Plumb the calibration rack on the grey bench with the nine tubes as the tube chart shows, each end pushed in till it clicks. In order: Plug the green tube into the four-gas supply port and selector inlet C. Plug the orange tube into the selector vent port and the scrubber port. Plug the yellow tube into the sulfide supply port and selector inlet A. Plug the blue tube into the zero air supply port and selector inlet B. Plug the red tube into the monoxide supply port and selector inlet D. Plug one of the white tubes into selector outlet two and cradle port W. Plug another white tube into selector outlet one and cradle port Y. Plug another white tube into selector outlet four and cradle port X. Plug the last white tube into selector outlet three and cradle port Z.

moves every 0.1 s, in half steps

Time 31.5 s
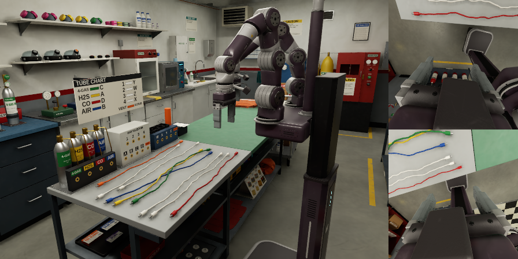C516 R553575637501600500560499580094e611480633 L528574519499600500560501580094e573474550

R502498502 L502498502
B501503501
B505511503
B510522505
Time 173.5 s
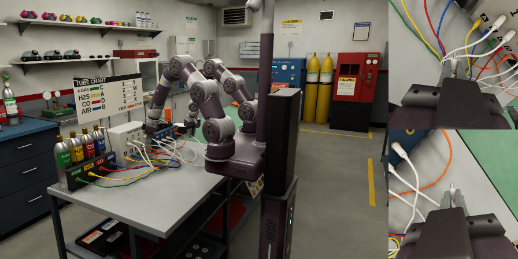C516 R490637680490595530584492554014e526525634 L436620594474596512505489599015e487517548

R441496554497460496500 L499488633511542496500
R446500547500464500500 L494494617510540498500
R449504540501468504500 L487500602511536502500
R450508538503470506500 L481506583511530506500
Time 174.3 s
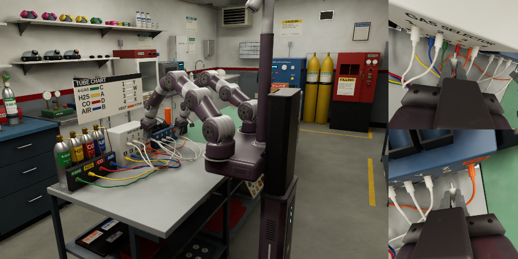C516 R469643699471592527555493583014e521540645 L427623629475591532546482587015e480534563

R471514518508484511500 L475516527508512511500
R483506509 L487508515505506507500
hold
hold
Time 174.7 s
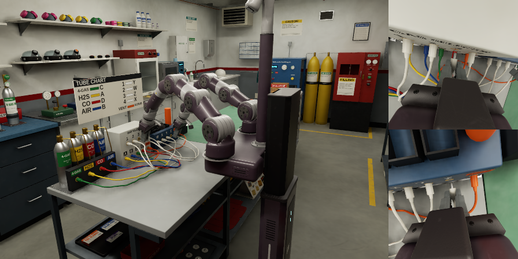C516 R466644701467590528551492586014e520544647 L425625633472589535550482585015e478538565

hold
hold
hold
R501498496
R501496494
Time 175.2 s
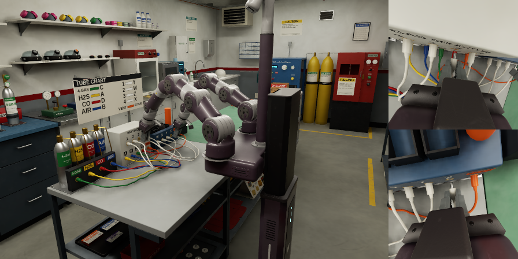C516 R466644701467590528551492586014e520544647 L425625633472589535550482585015e478538565

R501496494
hold
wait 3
L499498496
R498498498 L495498497
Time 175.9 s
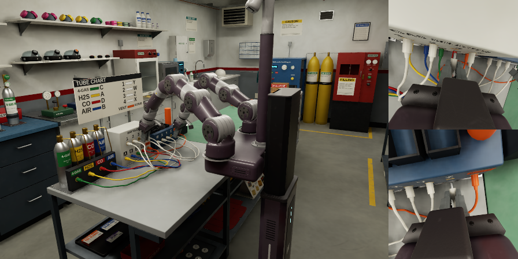C516 R466644700467590528551492586014e520544647 L424625633472589535550482585015e478538565

R494498499 L491498498
R492498502 L491498498
R494498501 L492498500
R494498501 L492498502
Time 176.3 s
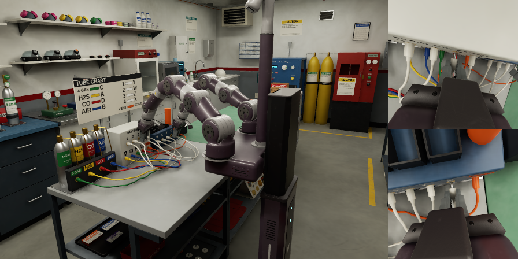C516 R464644701467590528551492586014e519545647 L423625633472589535550482585015e477539565

R492496502 L492498502
R492496502 L492496502
R493498503 L491498504
R489498504 L489498504
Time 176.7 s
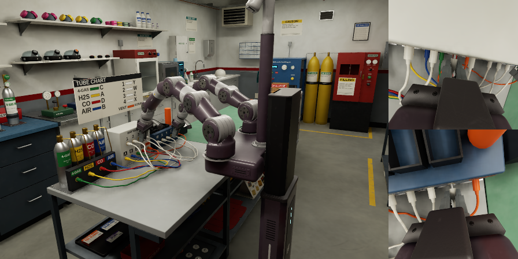C516 R463644702467590528551492586014e518547647 L422625633473590535550482585015e476541566

R487498507 L485498507
R485498507 L485498507
R485498507 L485498507
R481498510 L481498510
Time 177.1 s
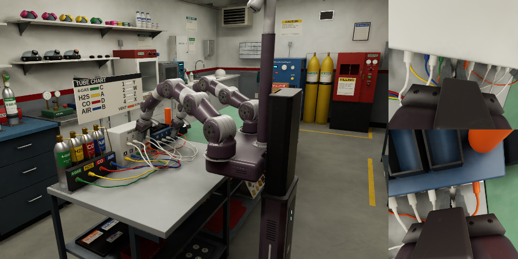C516 R462644702468591527551492586014e518549647 L420625634474590535550482585015e475544566

R480498510 L478498510
R478498510 L478498512
R496502501500500500500 L496502501500500500500
R496500501502500502500 L496500501503500504500
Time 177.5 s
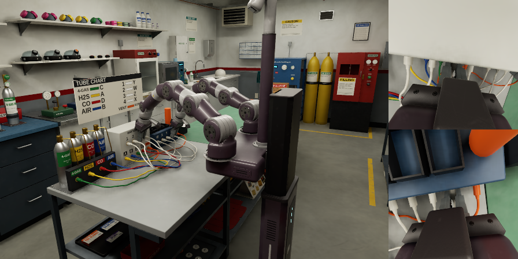C516 R461644703468591527551492586014e517550647 L419625635474590534550482585015e475545567

hold
hold
hold
hold
R500498498500500500500 L500500498500500500500
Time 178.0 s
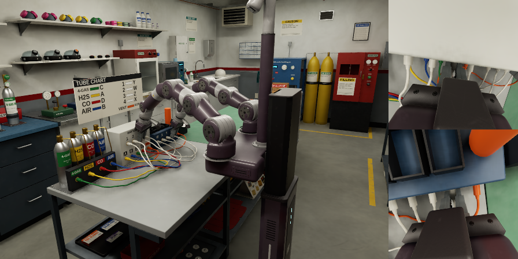C516 R461644703468591527550492586014e517549647 L419625635473590535550482585015e475544566

hold
hold
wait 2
L502498498
hold
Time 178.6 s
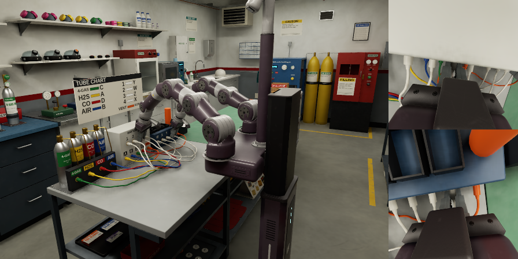C516 R461644703468591527550492586014e517549647 L419625635474590535550482585015e475543566

R502498498
hold
hold
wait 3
R502498498500500500510 L502498498500500500510
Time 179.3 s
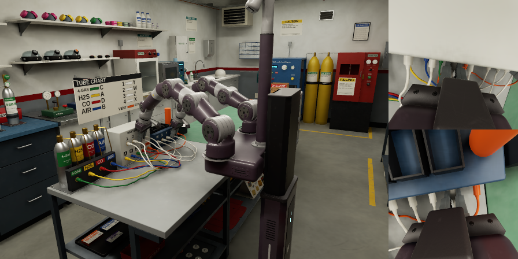C516 R461644703468591527550492586014e518549647 L419625635473590535550482585015e475543566

R502498498500500500509 L502498498500500500509
hold
hold
R501494496 L501496496
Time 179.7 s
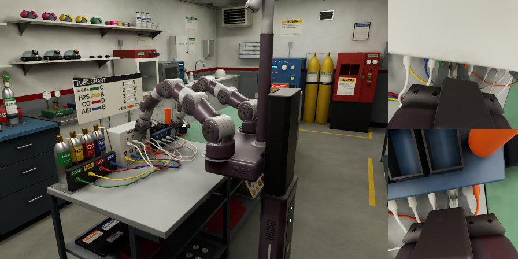C516 R461644703468591527550492586023e518549647 L419625635473590535550482585024e475543566

R506484491503500504500 L504484491502498502500
R514470487 L511472484
R527454481 L521460472500500502500
R535444473500500502505 L531454459498500502505
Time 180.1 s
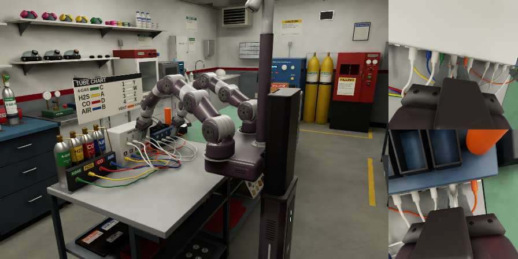C516 R464639701466590528551492586023e520542645 L421620632472589535550482585024e478537564

R548436466498500502500 L538454446494500503500
R560432464496498501505 L542462433493500503509
R568428460494498501500 L544466422491500506500
R569426458494500503505 L547468416489500506505
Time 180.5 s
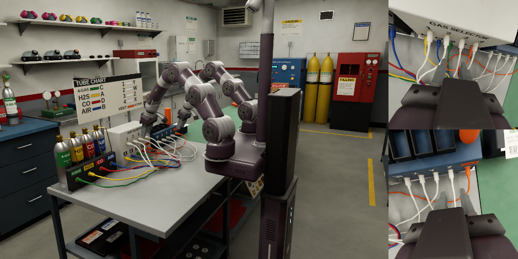C516 R475625694465590526550494586034e529526640 L430612619469590532550487585034e485522555

R573424457494500503500 L548468411489498506500
R573424457494500501504 L548468411489498506504
R566432461494500501500 L543470418489500506500
R559440466 L539474427489500504500
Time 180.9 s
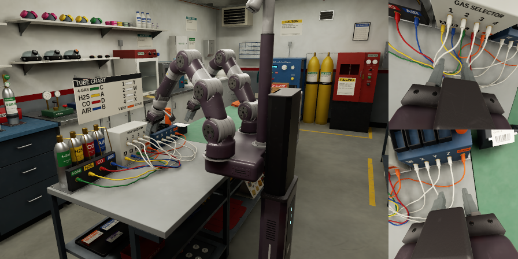C516 R488611687463590524551498586042e542511630 L439606604465590527550494586043e495511544

R546454475496498501500 L530480445493498503500
R533466481 L521488461494498503500
R518482488 L512494479
R505494495498500500503 L504496491498500498503
